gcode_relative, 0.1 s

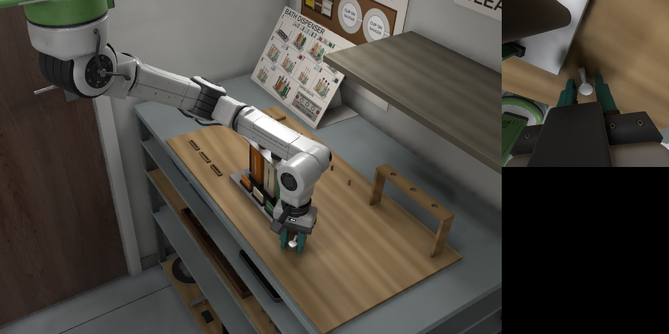R 698 -230 25, 0 0 -100, 62 -79 0, 32. Base. Camera 154 -934 950, 41 68 -61, 86 -51 0

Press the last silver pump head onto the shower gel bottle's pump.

G91 G1 X0.0 Y0.0 Z0.0 A0.0 B0.0 C0.0 S13.2
